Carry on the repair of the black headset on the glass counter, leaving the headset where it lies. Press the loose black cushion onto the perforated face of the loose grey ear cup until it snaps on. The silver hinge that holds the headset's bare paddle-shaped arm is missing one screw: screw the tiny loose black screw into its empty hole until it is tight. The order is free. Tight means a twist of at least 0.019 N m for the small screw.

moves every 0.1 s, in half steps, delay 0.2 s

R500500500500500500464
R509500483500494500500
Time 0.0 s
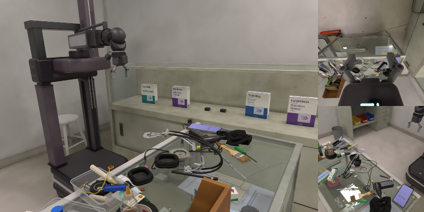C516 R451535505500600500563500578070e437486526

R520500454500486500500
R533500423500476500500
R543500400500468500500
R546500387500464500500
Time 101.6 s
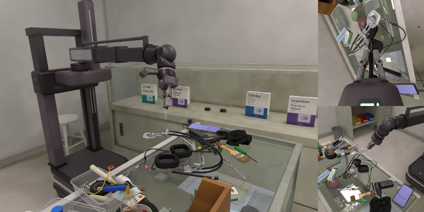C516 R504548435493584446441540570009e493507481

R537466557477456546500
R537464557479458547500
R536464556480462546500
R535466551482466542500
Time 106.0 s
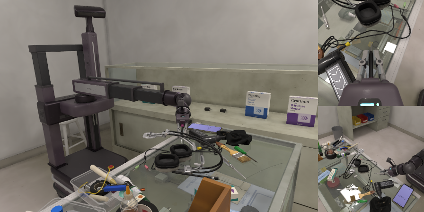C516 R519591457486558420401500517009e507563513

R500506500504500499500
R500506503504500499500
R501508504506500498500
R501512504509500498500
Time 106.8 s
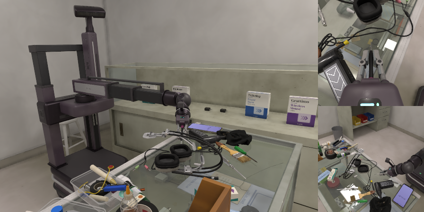C516 R519592457486562422401500517010e508563512

R501518502513500497500
R500510500509500498500
R500508500507500499500
R499506498
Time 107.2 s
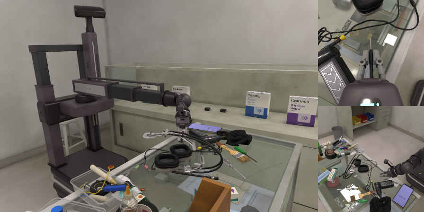C516 R519596458487569429402500517009e507563510

R499504498503500500500
hold
hold
hold
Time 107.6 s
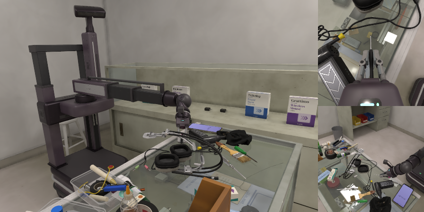C516 R519597458487570430401499517009e507563509

R499500498500500500515
hold
hold
R500500500
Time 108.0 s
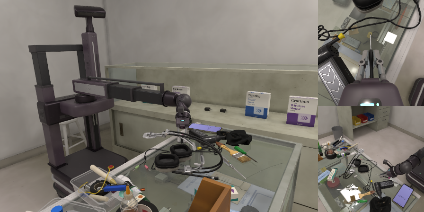C516 R519597458487570430401499517020e507563509

hold
hold
R500496500
R500486500e500484500
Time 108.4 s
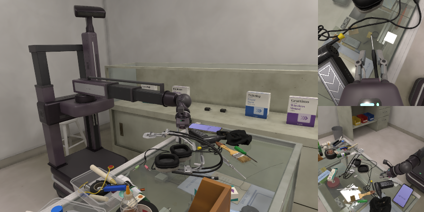C516 R519597458487570430401499517024e507563509

R500470500e500470500
R500454500e501460502
R500442500e501456504
R500444500e501456504
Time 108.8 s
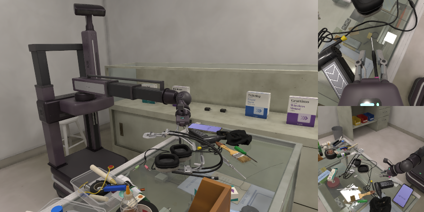C516 R519591458487570430401499517024e507557509

R500446500e501456502
R500448500e500456500
R500448500e500456500
R500450500e500456500
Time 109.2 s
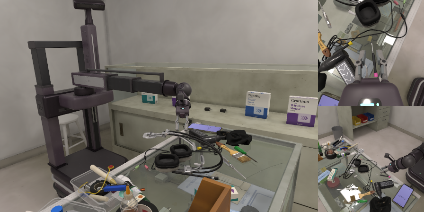C516 R519581458487569429401499517024e507547510

R500456500e500456497
R500470500e499466496
hold
hold
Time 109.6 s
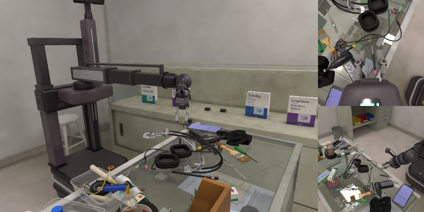C516 R519572458487570430401499517024e507538509

hold
hold
hold
hold
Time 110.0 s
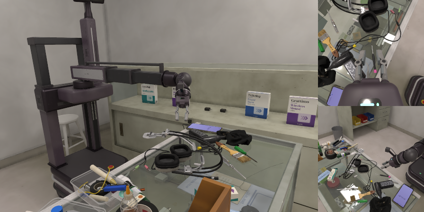C516 R519572458487570430401499517024e507538509

hold
hold
hold
hold
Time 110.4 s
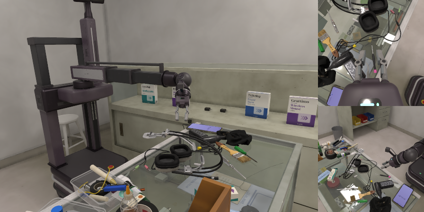C516 R519572458487570430401499517024e507538509

hold
hold
hold
hold
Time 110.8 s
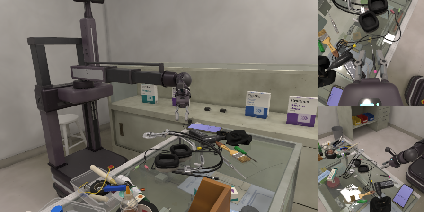C516 R519572458487570430401499517024e507538509

hold
hold
hold
hold
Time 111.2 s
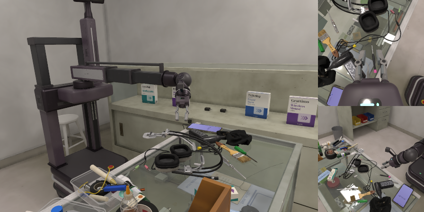C516 R519572458487570430401499517024e507538509

done
